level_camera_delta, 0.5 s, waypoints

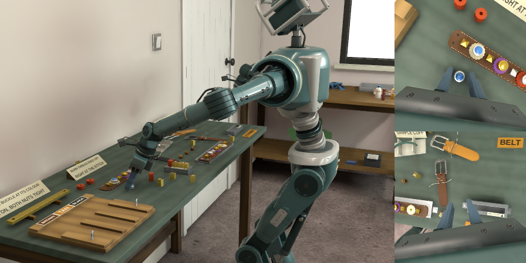R 145 509 2197, -42 91 2, 8 1 100, 30. L -234 617 1548, -42 91 4, 10 0 100, 35. Base. Camera 632, 0 27 96, 100 0 0

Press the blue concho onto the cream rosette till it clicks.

R500500499 L500500500500500500465 B500500500
